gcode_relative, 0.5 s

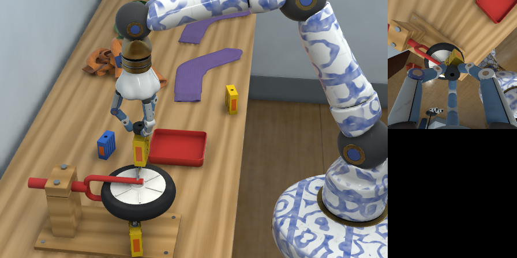R 532 69 280, 1 -1 -100, -97 -25 -1, 26, tips 0 -21 147, 18 10 146, -18 11 146. Base. Camera 117 1136 1091, 22 -78 -58, -96 -27 0

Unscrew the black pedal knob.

G91 G1 X0.2 Y0.1 Z-0.4 A0.2 B0.2 C-7.4 S29.6
M100 (thumb) 0.0 -13.5 4.4
M100 (index) 14.4 8.5 6.3
M100 (middle) -13.0 7.9 5.3
